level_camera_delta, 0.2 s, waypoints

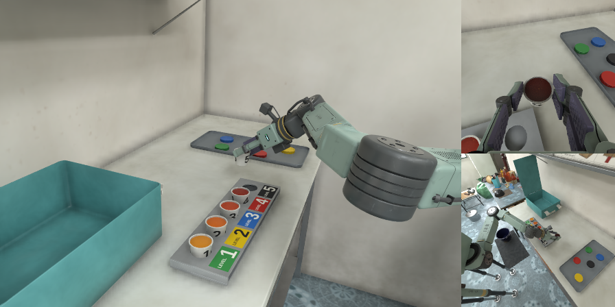R 58 349 891, -62 60 51, 64 0 77, 47. Base. Camera 459, 2 38 93, 100 -5 0

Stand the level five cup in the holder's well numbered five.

R515505452500497500499
